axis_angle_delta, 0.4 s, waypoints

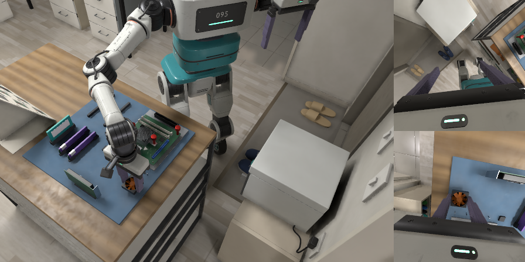R 548 -472 48, 0 0 -100, -80 -60 0, 49. L 347 136 327, 0 0 -100, 0 -100 0, 128. Base. Camera 1029 -497 903, -56 28 -78, 38 92 6

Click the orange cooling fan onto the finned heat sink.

right position: -5.5 2.7 3.2; rotation: -0.01 0.00 1.00 27.8; gripper: 3.9
left position: 0.0 0.0 0.0
base: 0.0 0.0 0.0
